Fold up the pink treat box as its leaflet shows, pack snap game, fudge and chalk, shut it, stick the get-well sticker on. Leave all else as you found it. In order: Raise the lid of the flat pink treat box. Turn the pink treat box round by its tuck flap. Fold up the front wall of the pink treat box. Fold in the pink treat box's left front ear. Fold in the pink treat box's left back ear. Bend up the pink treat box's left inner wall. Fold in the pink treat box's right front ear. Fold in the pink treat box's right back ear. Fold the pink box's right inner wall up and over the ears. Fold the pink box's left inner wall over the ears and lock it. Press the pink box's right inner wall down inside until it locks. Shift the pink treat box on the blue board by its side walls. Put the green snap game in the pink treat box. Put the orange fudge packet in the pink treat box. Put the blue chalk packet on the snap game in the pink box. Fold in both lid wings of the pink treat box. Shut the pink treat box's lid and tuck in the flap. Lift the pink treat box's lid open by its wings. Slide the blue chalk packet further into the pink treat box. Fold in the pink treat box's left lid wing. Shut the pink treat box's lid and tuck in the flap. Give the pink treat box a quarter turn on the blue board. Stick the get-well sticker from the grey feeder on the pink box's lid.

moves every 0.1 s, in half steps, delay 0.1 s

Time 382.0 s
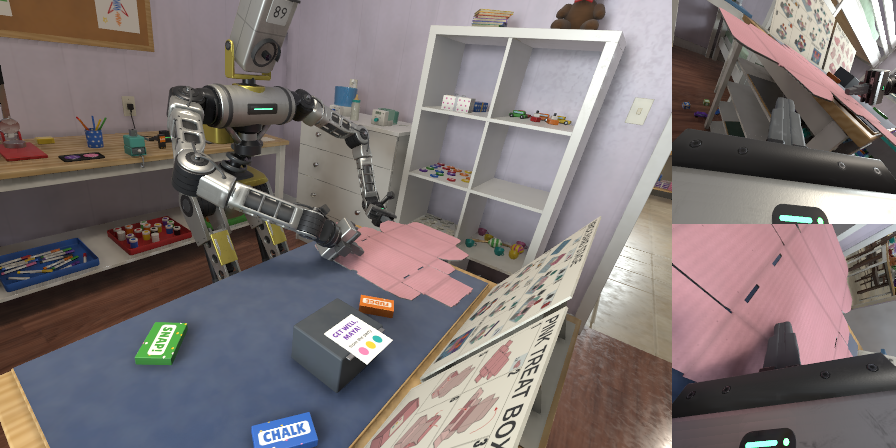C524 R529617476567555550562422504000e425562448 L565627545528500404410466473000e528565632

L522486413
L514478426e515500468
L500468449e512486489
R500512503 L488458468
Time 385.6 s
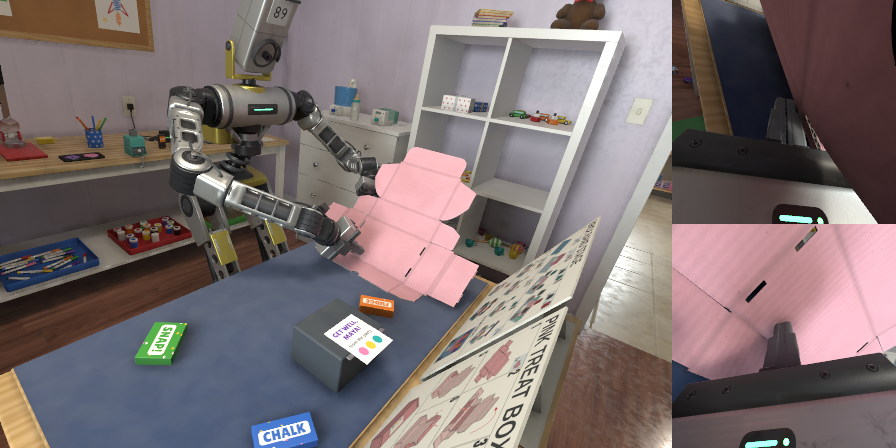C524 R529614473568554549561421503000e423561447 L544598499519540410411469467000e521585616

L548524551454488485500e473496554
L544530549461492489500e474506531
R499500499 L541534546468494491500e479510516
R501498501499498499500 L541538546475494493500
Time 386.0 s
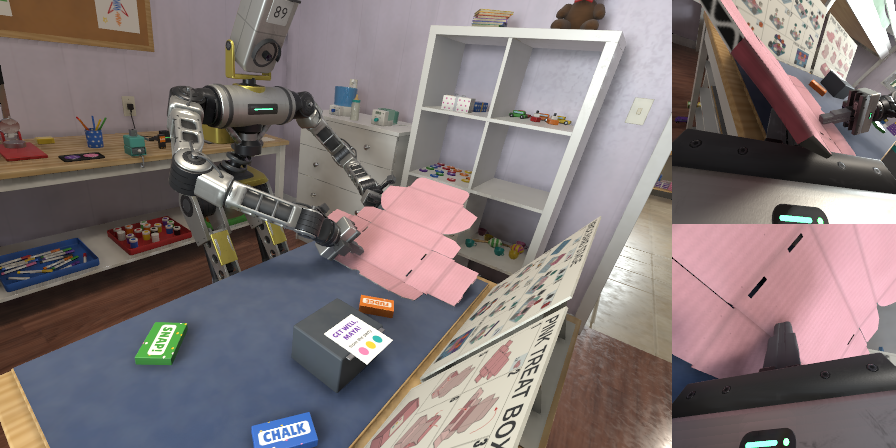C524 R529615474567555550562421503000e424561447 L554603510528508404410467471000e515584628

R507498510490494495500 L540540548486496496500
R510498518482492492500 L538542549
R513498521479490489500 L537544547499500499500
R513498521479488489500 L536550543
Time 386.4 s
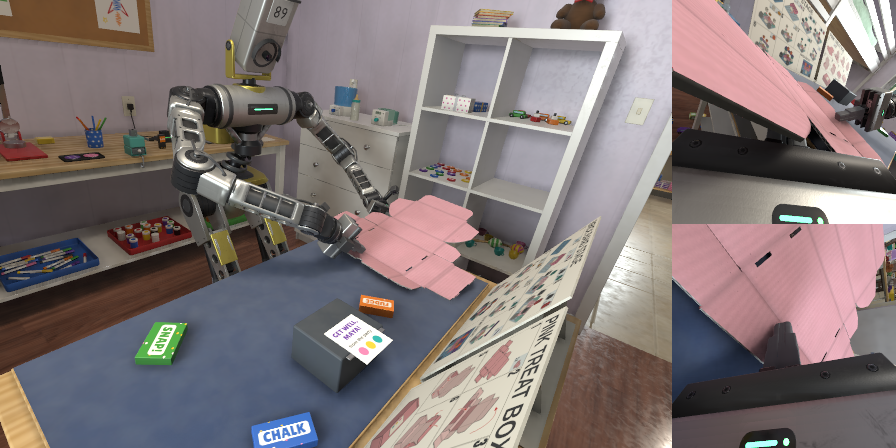C524 R531614477568556548557419515000e425560447 L564613521530499405410467472000e515583630

R513498521478488490500 L531558537
R512496519481492490500 L524554527
R507498510490496495500 L512532513
hold
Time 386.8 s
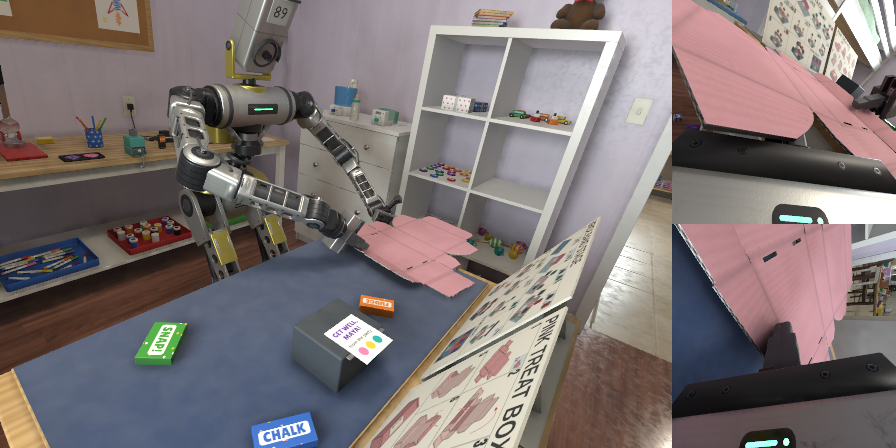C524 R533614480568558545550418528000e428558448 L569623527530499404410467472000e516584627

R499502499500500500500
hold
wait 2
L501502501
L501504501
